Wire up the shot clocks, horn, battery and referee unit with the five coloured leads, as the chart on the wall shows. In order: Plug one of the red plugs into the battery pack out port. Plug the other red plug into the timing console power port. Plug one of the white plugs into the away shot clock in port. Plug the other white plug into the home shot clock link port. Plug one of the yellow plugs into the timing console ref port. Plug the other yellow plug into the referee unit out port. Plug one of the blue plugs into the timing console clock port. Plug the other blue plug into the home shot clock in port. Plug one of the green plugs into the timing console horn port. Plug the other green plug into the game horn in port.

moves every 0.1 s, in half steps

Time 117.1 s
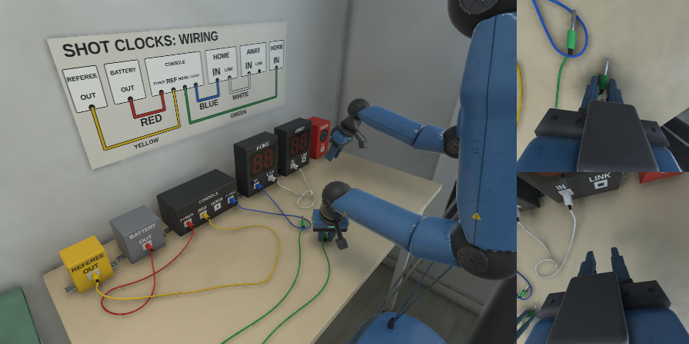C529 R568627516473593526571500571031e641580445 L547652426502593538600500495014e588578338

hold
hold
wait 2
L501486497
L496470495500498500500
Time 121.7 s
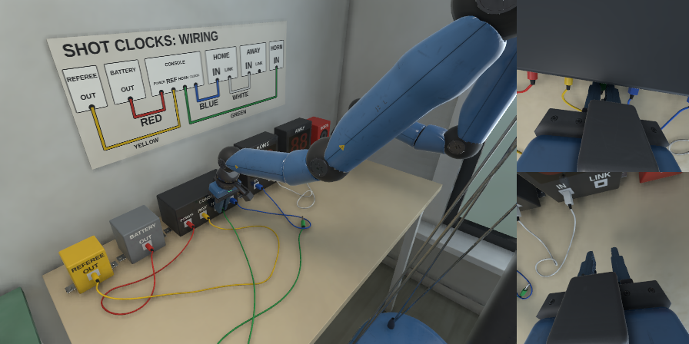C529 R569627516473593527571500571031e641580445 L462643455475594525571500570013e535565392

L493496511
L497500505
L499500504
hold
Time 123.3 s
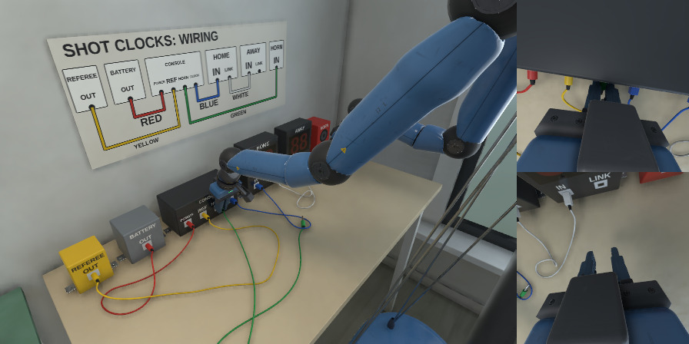C529 R568627516473593526571500571031e641580445 L462643455474593526571500571013e536567391

hold
hold
hold
L501500497
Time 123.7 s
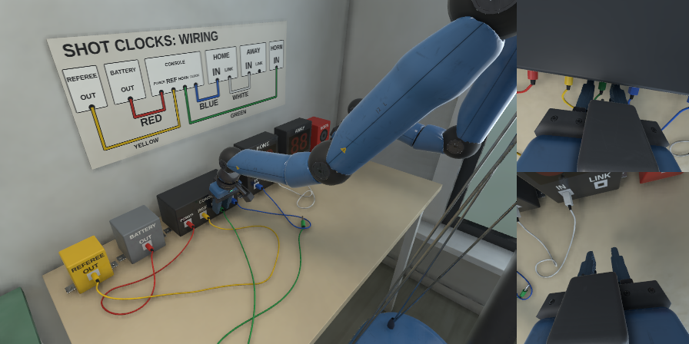C529 R568627516473593526571500571031e641580445 L462643455474593526571500571031e536567391

hold
R498500492500502500500 L502492499
R492498482500506500500 L506480498503500501500
R481498460500512500500 L518464486
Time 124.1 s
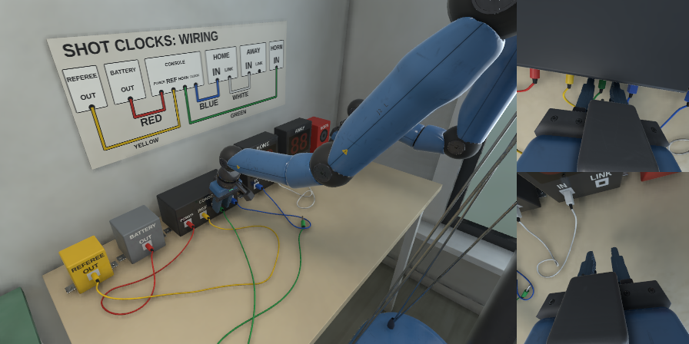C529 R567627514474593527572500569031e641581444 L462641455474593526571500571031e538568389

R471498436500518500500 L532448469500500500500
R463498418500524500500 L543448446
R456496405500530500500 L552460422
R455498399500532500500 L546474401
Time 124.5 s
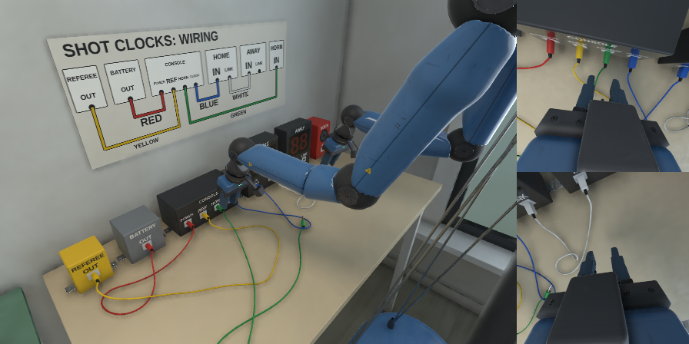C529 R559627497480593531584500555031e641581440 L472631443473593527571500571031e550576378

R453504400500530500500 L527486388
R451510400500530500500 L513494391
R453512400498530501500 L506498401
R453516400498530501500 L504498423
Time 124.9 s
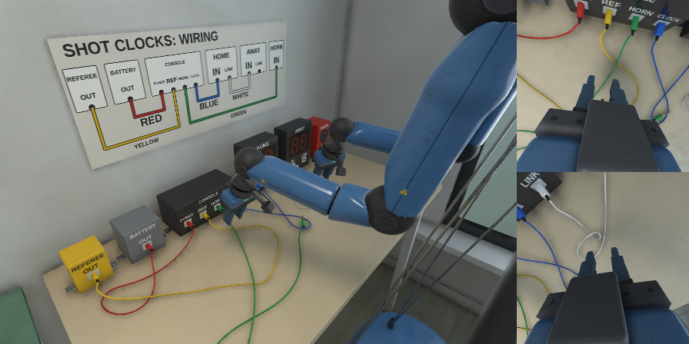C529 R549628474488593536594500534031e635580438 L476628420473593527571500571031e561580366

R453522402498530501500 L505498450
R453526402498530501500 L502500474
R456528403498530501500 L499500490
R458528409498528501500 L499500498
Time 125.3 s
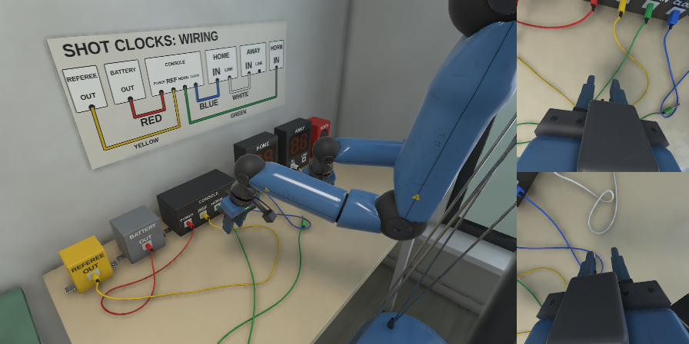C529 R539634452496593538599500511031e621576433 L476628413474593527571500571031e564581363

R463526418498526501500
R471520436498520501500
R480512458498512501500
R491506478498506501500
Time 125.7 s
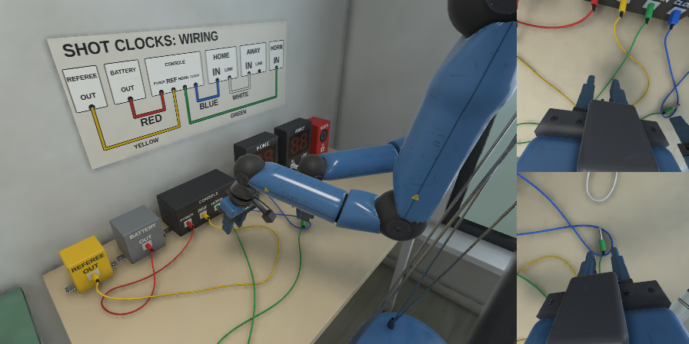C529 R532639437502593538600500495031e609571428 L476628413474593526571500571031e564581363

hold
hold
R501498502500500500500
R500500500500500500497
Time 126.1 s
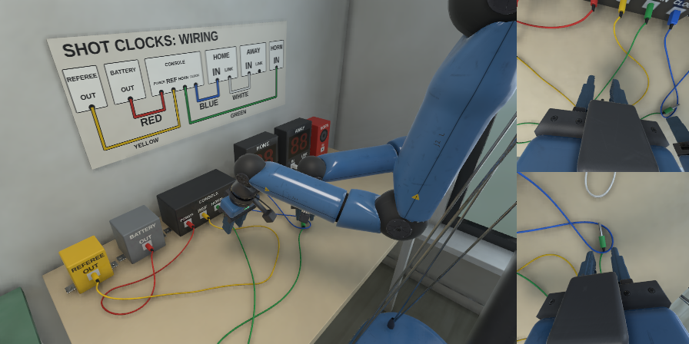C529 R532639437502593537600500494031e608571428 L476628413474593526571500571031e564581363

R499504504
R502510512500498500500
R504518524
R505528536500496500492
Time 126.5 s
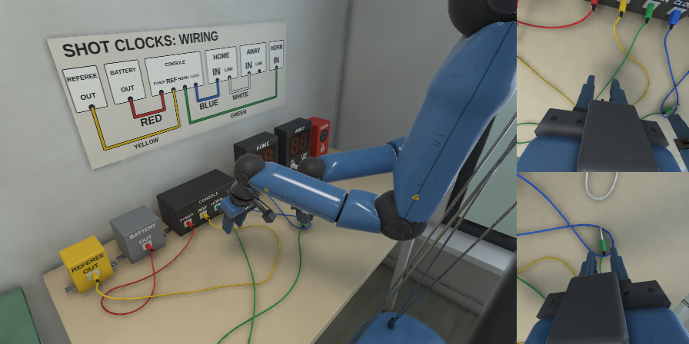C529 R532641439502593537600500495028e608571429 L476628413474593526571500571031e564581363

R503534535
R502536525
R501532508
R500526494
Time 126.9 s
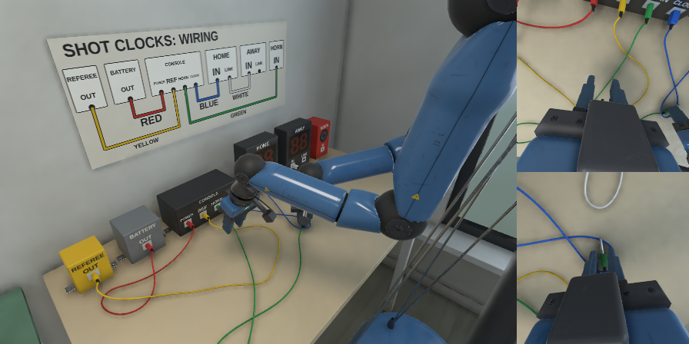C529 R532649445502593537600500496020e607570430 L476628413474593526571500571031e564581363

R499516485
R501506485
R501500489
hold
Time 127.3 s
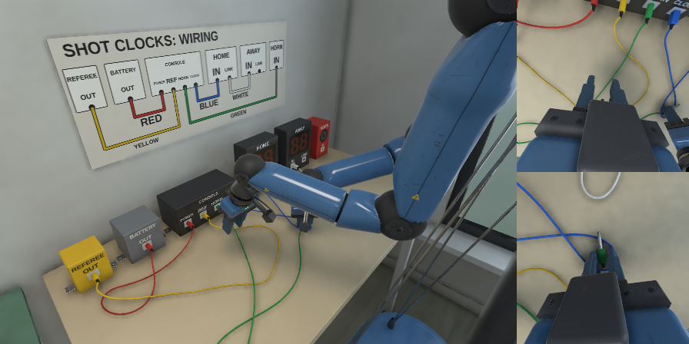C529 R532651442502593537600500497020e606570429 L476628413474593526571500571031e564581363

R499500498
R499500498500498500490
R500500500500498500490
R500500500500500500490
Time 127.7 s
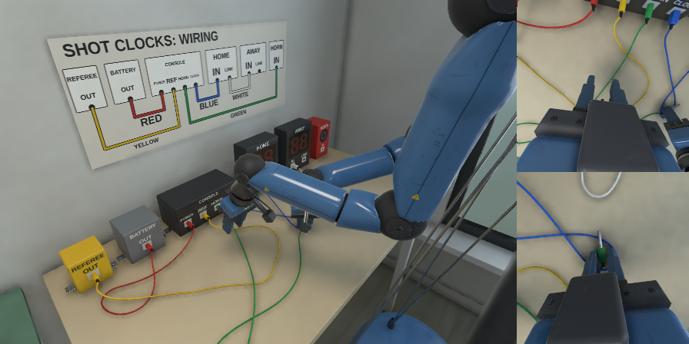C529 R532652442501593537600500497016e606570429 L476628413474593526571500571031e564581363

R500500500500500500492
R500498500500500500493
R500498500500500500493
R500500500500500500493
hold
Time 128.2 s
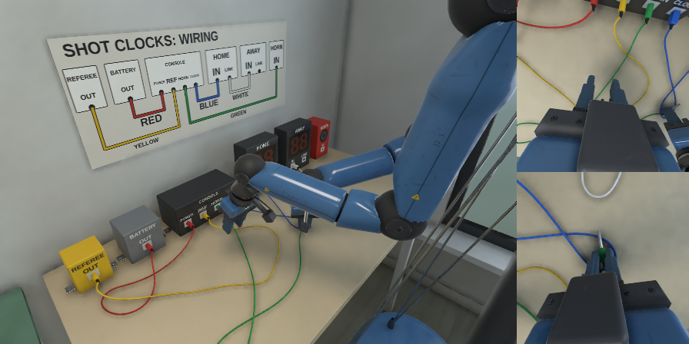C529 R532652442501593537600500497013e606570429 L476628413474593526571500571031e564581363

hold
hold
R501486496
R503470495
R511450509500496500500
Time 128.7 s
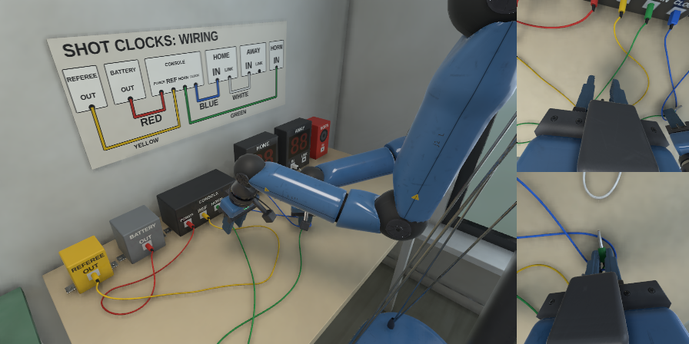C529 R532648441501593537600500497013e608570429 L476628413474593526571500571031e564581363

R520434529500492500500
R531432557500490500500
R540440577502486499500
R543460587502484499500
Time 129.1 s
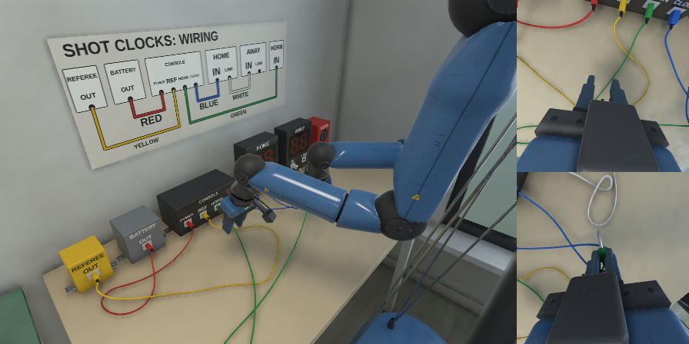C529 R538634452497593537600501506013e620576434 L476628413474593526571500571031e564581363

R544480589502484499500
R542498583501484497500
R538512572501486497500
R528514554502490499500
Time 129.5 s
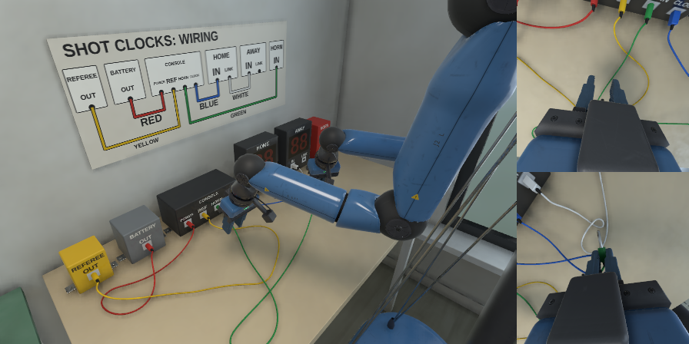C529 R547633471494593536598500518013e630579438 L476628413474593526571500571031e564581363

R517508532501492502500
R509502516
hold
hold
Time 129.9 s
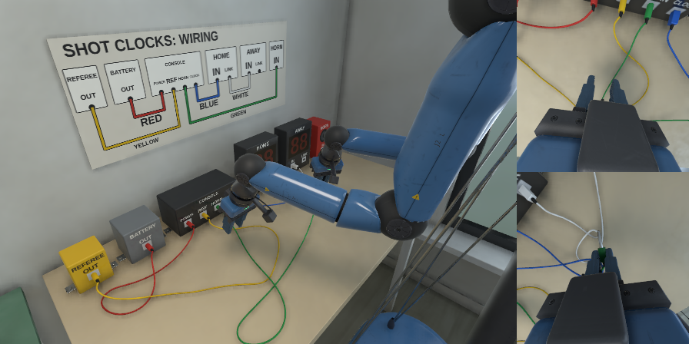C529 R550634475491593536598501522013e633580438 L476628413474593526571500571031e564581363

hold
hold
R504498511500498500500
R509494527500492500500
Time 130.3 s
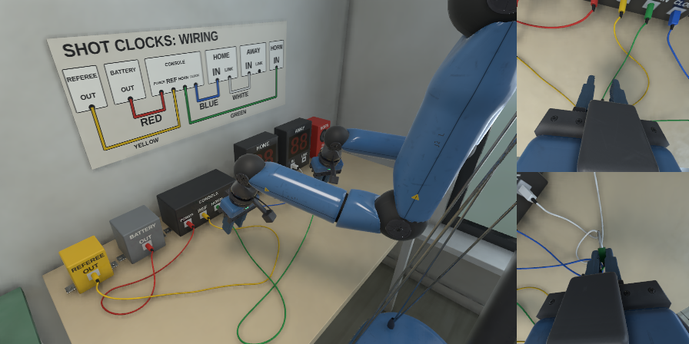C529 R550634476491593536598500522013e633580438 L476628413474593526571500571031e564581363

R517488551500486500500
R523482577502480499500
R528480594502476499500
R531484601500472500500
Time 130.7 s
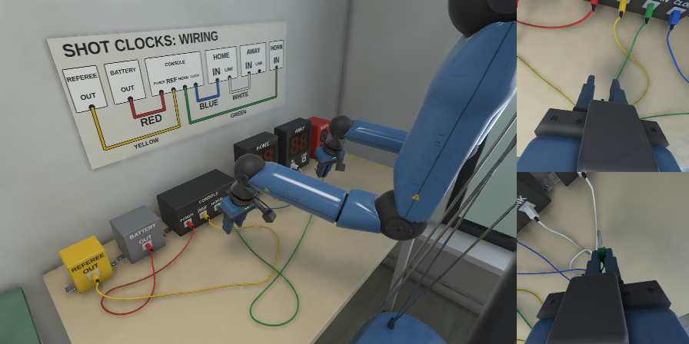C529 R554630492486593535593500536013e636580441 L476628413474593526571500571031e564581363

R532492605500470500500
R533502607502472499500
R532514605502472499500
R533522601502472499500
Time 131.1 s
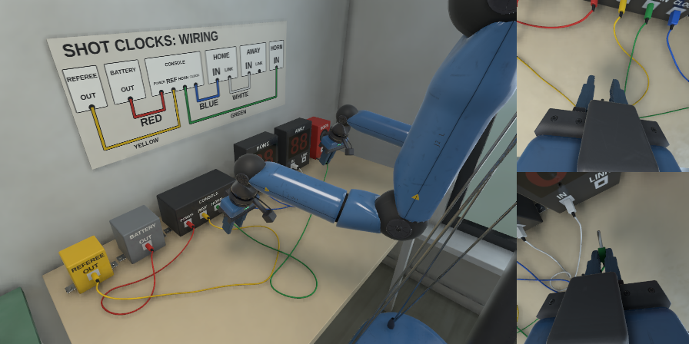C529 R562631516479593531583500556013e636580447 L476628413474593526571500571031e564581363

R530526593502474499500
R526526580500478500500
R516518556500484500500
R511508532502490499500
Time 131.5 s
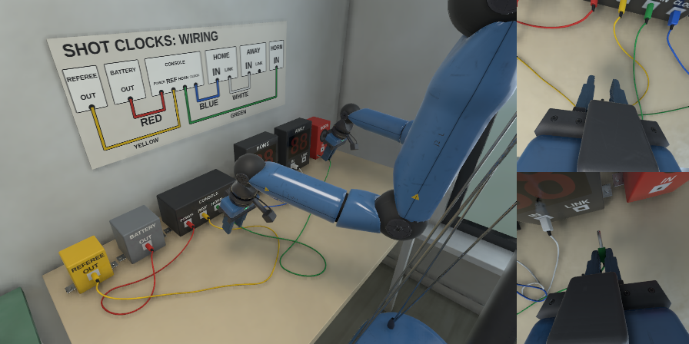C529 R567637534474593527572500569013e633577456 L476628413474593526571500571031e564581363

R504502513
R501500502
hold
hold
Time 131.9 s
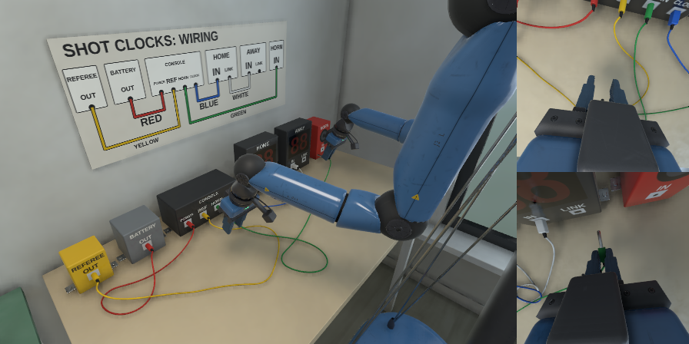C529 R568637535474593527571499571013e633577457 L476628413474593526571500571031e564581363

hold
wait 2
R503500501
R510502511
R521504525
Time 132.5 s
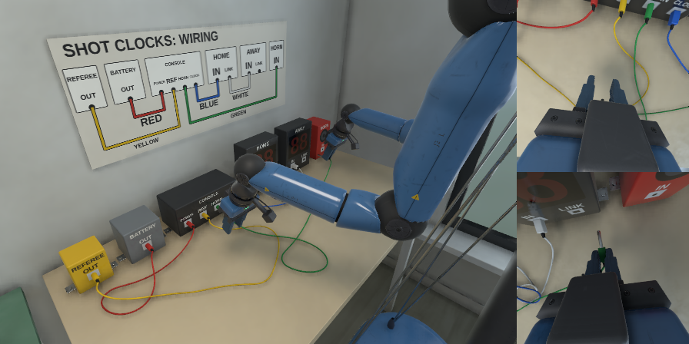C529 R569637536474593527571499571013e633577458 L476628413474593526571500571031e564581363

R536508547
R551514566
R555514571
R549514568500500500500
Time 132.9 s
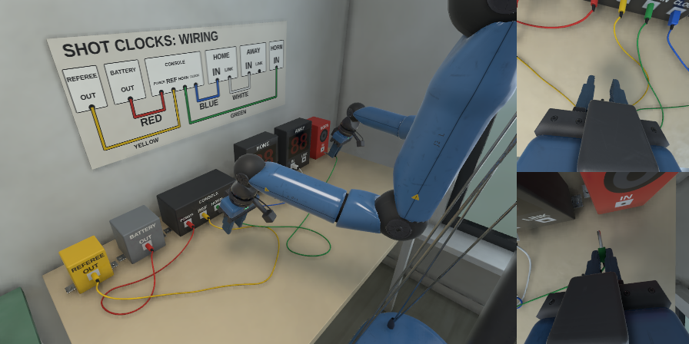C529 R579640549474593527571500571013e634575465 L476628413474593526571500571031e564581363

R530514560
R508512550
R490508535
R482502523
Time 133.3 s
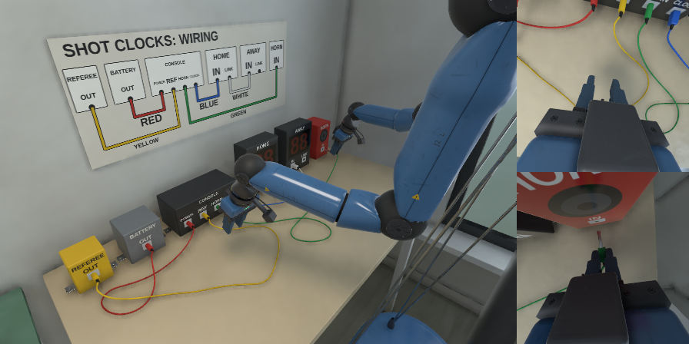C529 R582643561474593526571500571013e631570475 L476628413474593526571500571031e564581363

R481500519
R483498518
R483498518
R483498518
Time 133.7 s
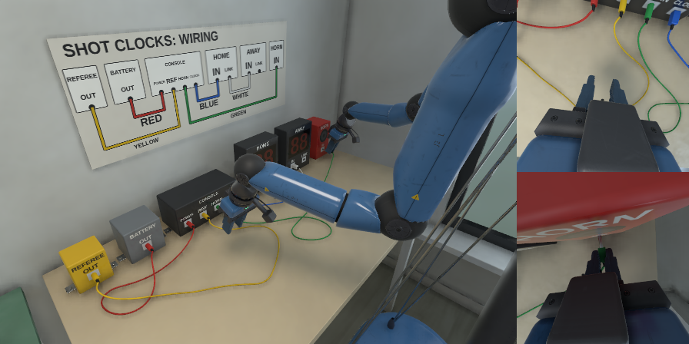C529 R578643565474593526571500571013e628566481 L476628413474593526571500571031e564581363

R483498518
R483498518
R480494521
R475490527
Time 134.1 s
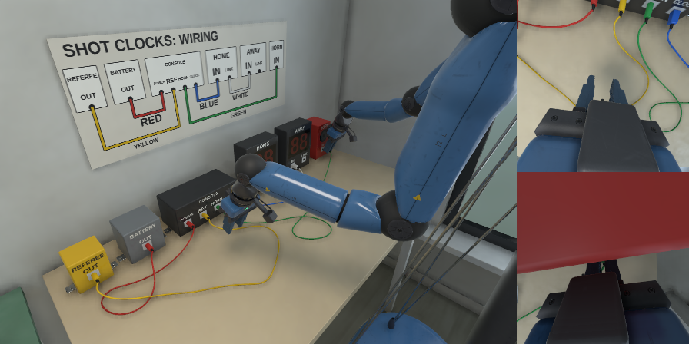C529 R575643567475593525571500571013e625561485 L477628412473593527571500571031e564581363

R478490524
hold
R494494508
R499498504
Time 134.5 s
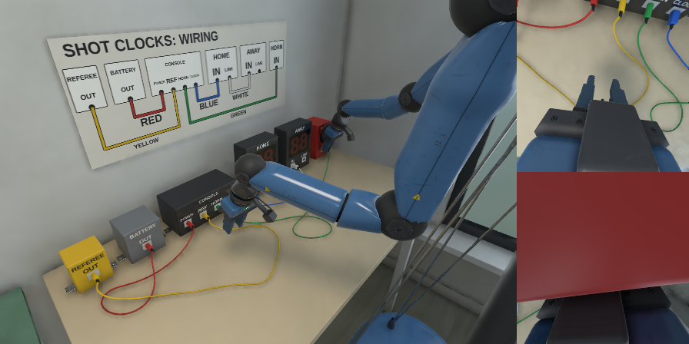C529 R574643568475594525571500571013e623560487 L477628413473593526571500571031e564581363

R499498503
hold
hold
hold
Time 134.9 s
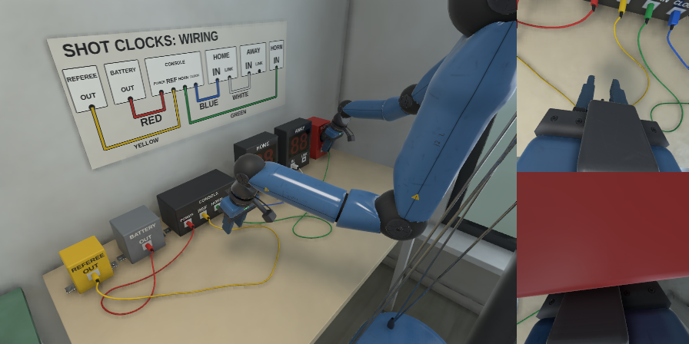C529 R574643568474593526571500571013e624561486 L476628413474593526571500571031e564581363

R500500500500500500500
hold
hold
hold
R500500500500500500518
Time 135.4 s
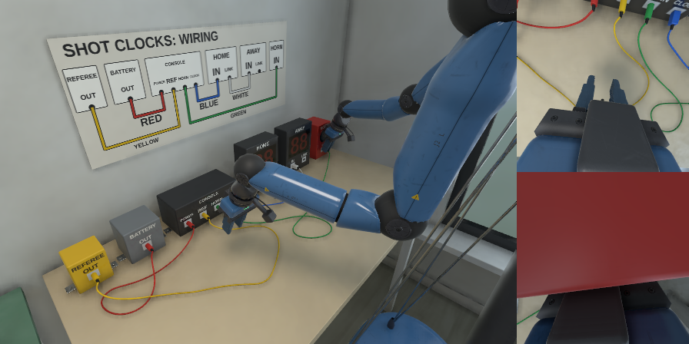C529 R574643568475593526571500571013e624561486 L476628413474593526571500571031e564581363

hold
hold
hold
hold
hold
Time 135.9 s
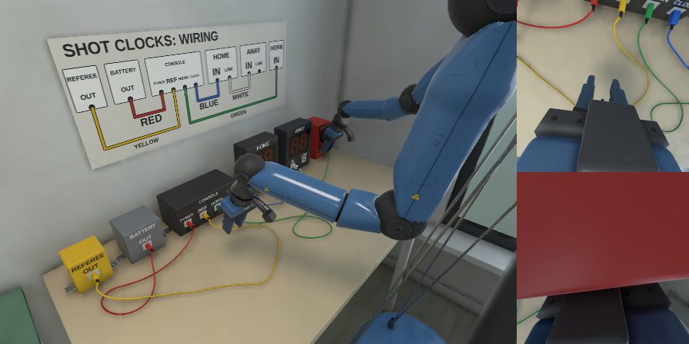C529 R574643568475593526571500571031e624561486 L476628413474593526571500571031e564581363

R501494497
R505482496501500502500
R512468492
R524454477
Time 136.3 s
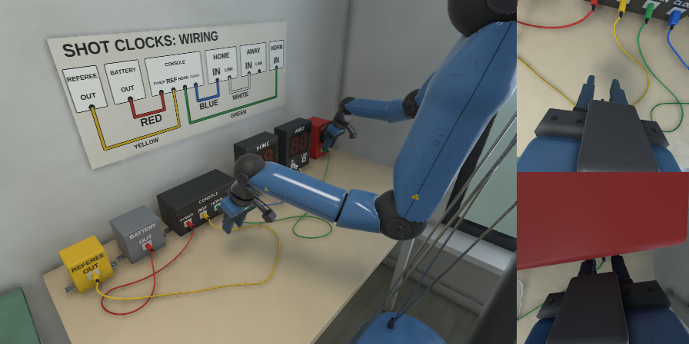C529 R575640567474593526571500571031e626564483 L476628413474593526571500571031e564581363

R541446457500500500511 L500498500500500500540
R560454438 L499498498500500500540
R571466428500500500540 L501500497500500500540
R568476432500500500540 L502500499500500500540
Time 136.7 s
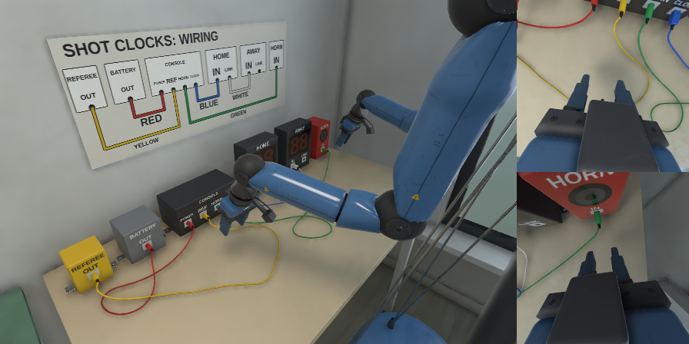C529 R590629553474593527571500571036e637575466 L476628413474593526571500571056e564581363

R557484442500500500540 L500500500500500500536
R538492462500500500540
R520498479500500500527
R508500491 L501500502
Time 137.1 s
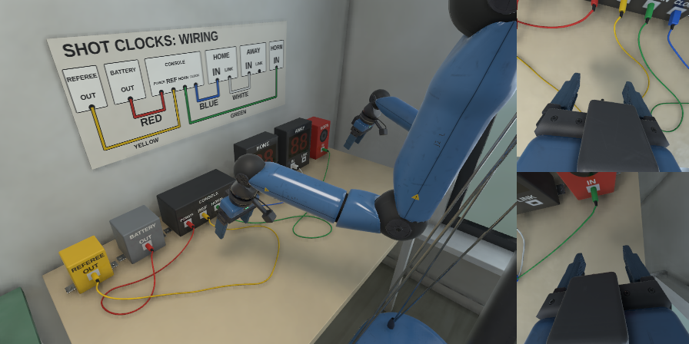C529 R597627545473592527571500571079e642579456 L476628413474593526571500571085e564581363

hold
hold
hold
hold
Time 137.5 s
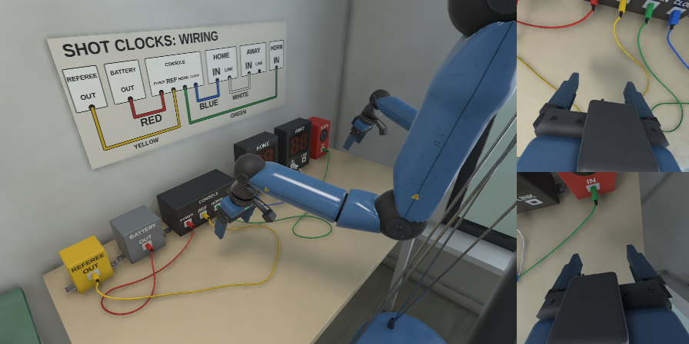C529 R597627545474593527571500571084e643579455 L476628413474593526571500571085e564581363

hold
hold
hold
hold
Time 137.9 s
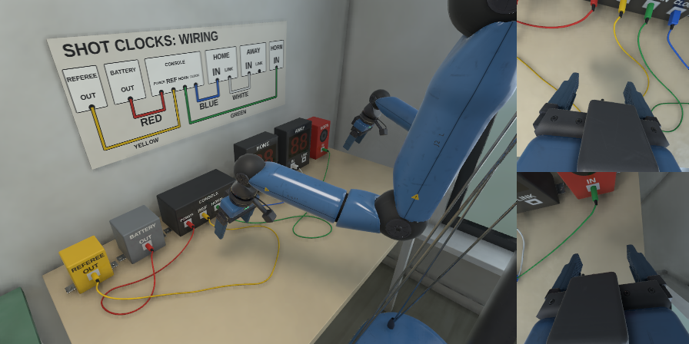C529 R597627545474593527571500571084e643579455 L476628413474593526571500571085e564581363

done
